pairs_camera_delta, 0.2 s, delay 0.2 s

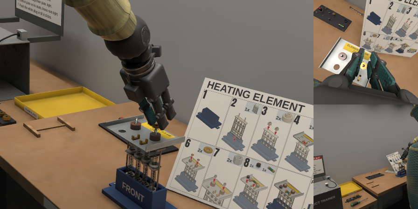R 8 22 1147, 28 66 70, 77 29 -58, 19. Camera 646, 9 -94 -34

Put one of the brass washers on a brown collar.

position x=-1 y=+8 z=+3 grip=-8
